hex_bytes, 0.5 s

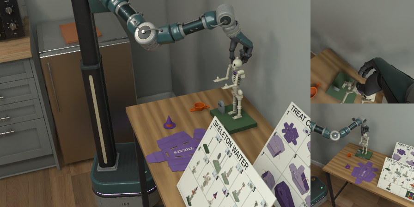R 272 823 1665, -19 98 -7, 92 20 32, 21, tips 15 28 125, 24 64 126, 6 63 125, -10 40 66, -21 39 60. Base. Camera 1903, -4 51 86, 100 8 0

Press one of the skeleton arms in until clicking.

7FB7EC7AB7FE7F8805D7B80681B7F2800800800800800800800800800800800800800800800
